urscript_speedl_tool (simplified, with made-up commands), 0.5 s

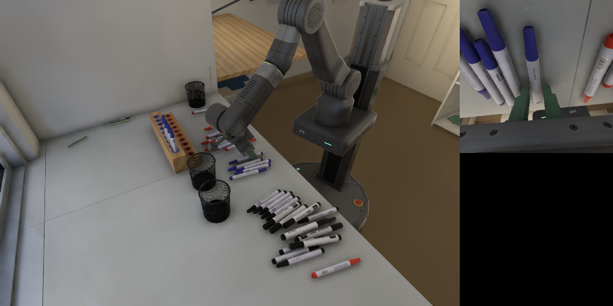R 54 665 760, 47 86 19, -38 0 93, 20. Base. Camera 1503, -3 65 76, 100 4 0

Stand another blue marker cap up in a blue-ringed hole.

speedl(in_tool([0.047, 0.001, -0.027, 0.00, 0.00, 0.00]), a=5)
rq_move(209)
set_base([0.000, 0.000, 0.000])
